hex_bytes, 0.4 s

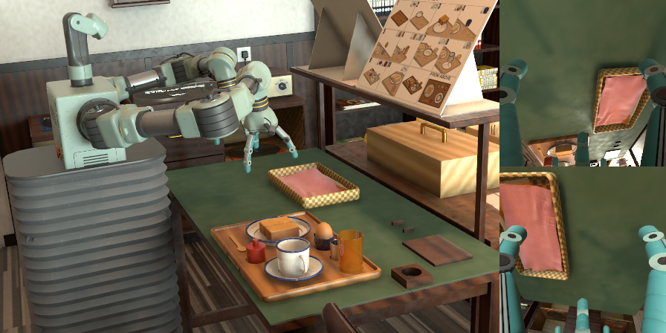R 11 554 1867, 9 98 19, -98 5 20, 142, tips 0 -82 146, 71 41 147, -71 41 147. L -61 551 2092, 18 98 -10, 65 -5 76, 142, tips 0 82 146, 71 -41 146, -71 -41 147. Base. Camera 702, -2 30 95, 100 6 0

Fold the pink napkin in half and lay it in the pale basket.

77FA6A6F77B183E7FC000800800800800800800800800800ADF7C768182D8347F3000800800800800800800800800800800800800
